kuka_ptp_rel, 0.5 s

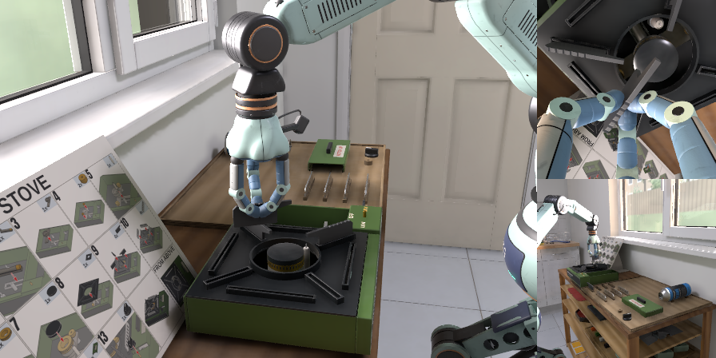R joints -35 33 69 -8 69 -77, 482 330 159, 2 -1 -100, -41 91 -2, 0, tips 0 -11 146, 4 4 145, -6 4 144. Torso joints 167. Base. Camera 293 1041 497, 22 -90 -37, -97 -22 -3

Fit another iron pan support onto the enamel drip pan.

PTP_REL {A1 -3.39, A2 14.18, A3 -20.34, A4 -0.25, A5 6.51, A6 -15.52}
GRIP(26.5)
